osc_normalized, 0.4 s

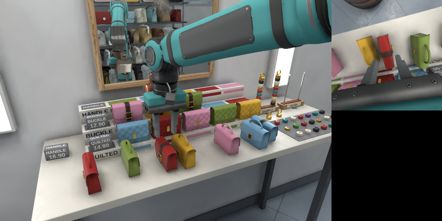R 614 110 116, 1 0 -100, 3 100 0, 42. Base. Camera 77 345 436, 84 -37 -40, -41 -91 -1

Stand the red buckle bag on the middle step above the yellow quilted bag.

[0.007, -0.005, -0.227, 0.000, 0.015, 0.016, 0.23, 0.000, 0.000, 0.000]
